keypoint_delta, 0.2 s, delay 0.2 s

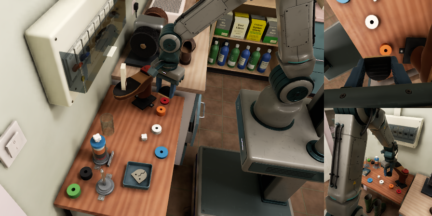R 57 632 682, 0 100 0, -85 0 52, 44. Camera 790, 5 73 69, 100 -7 0

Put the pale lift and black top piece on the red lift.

R460437559489499502510499498
